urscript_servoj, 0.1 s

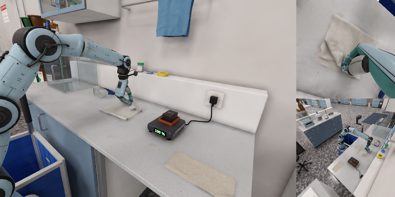R joints -96 17 14 75 0 74 -168, 206 695 31, 7 61 -79, -8 -79 -61, 0, tips 19 50 149, 26 64 150, 4 58 150, -15 57 145, -33 60 130. Camera 828 45 366, -56 76 -33, 80 60 5
servoj([-1.6728, 0.2902, 0.2372, 1.3158, -0.0040, 1.2871, -2.9324])
rq_move(255)
set_thumb([0.019, 0.050, 0.149])
set_index([0.026, 0.064, 0.150])
set_middle([0.004, 0.058, 0.150])
set_ring([-0.015, 0.057, 0.145])
set_little([-0.033, 0.060, 0.130])

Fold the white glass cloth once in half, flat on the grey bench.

servoj([-1.6683, 0.3290, 0.2226, 1.2771, 0.0083, 1.3462, -2.9405])
set_thumb([0.020, 0.073, 0.140])
set_index([0.024, 0.050, 0.144])
set_middle([0.005, 0.051, 0.146])
